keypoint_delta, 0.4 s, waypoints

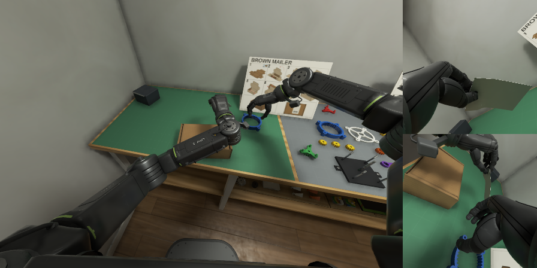R 247 386 468, -2 100 1, -92 -3 39, 39, tips 13 13 104, 17 65 105, 3 65 105, -10 66 102, -23 68 92. L 73 345 505, -15 57 81, 10 82 -56, 0, tips 13 -36 104, 18 -44 105, 4 -45 105, -10 -39 101, -24 -42 92. Base. Head 2 47. Camera 525, 0 73 68, 100 0 0

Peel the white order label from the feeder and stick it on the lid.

R501500500503501498495501502t500500500i500500500m500500500r500500500l500500499 L501500500t501487494i499510496m500505498r501500500l500500500 B437412599
